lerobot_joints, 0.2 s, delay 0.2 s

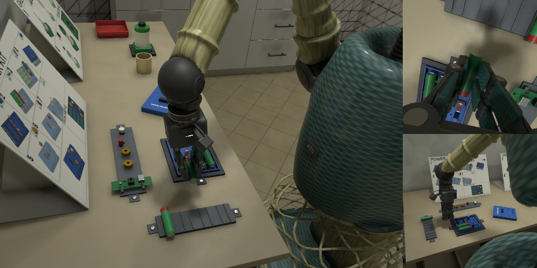R joints 155 1 33 115 -13 -51 129, 559 36 65, -14 1 -99, 99 0 -14, 17. Torso joints 401. Camera 743 566 609, -28 -73 -62, -95 29 9
{"j1.pos": 154.7, "j2.pos": 1.4, "j3.pos": 32.9, "j4.pos": 115.3, "j5.pos": -12.8, "j6.pos": -51.0, "j7.pos": 129.5, "grip.pos": 15, "t1.pos": 400.5}

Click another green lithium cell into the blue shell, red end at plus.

{"j1.pos": 154.6, "j2.pos": 7.1, "j3.pos": 28.8, "j4.pos": 119.3, "j5.pos": -14.0, "j6.pos": -54.4, "j7.pos": 125.7, "grip.pos": 0, "t1.pos": 401.4}
